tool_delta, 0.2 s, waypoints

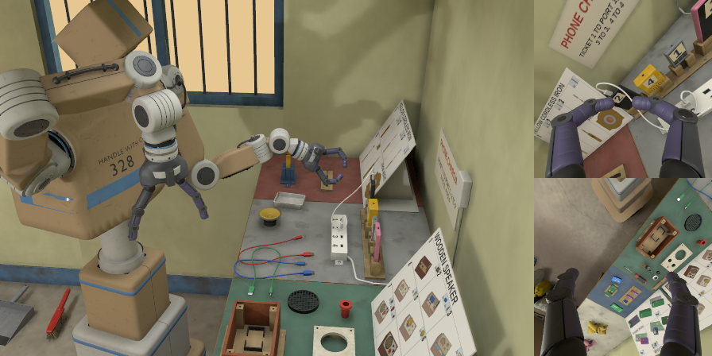R -197 602 928, 0 100 0, 87 0 49, 126, tips 0 -74 146, 0 74 147. L 243 842 1587, 89 44 -6, -38 67 -64, 23, tips 0 20 130, 0 -19 131. Base. Camera 1854, 0 48 88, 100 1 0

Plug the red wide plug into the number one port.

R500500500i500500500 L503523494494495526499t500500501i500500500 B500500500
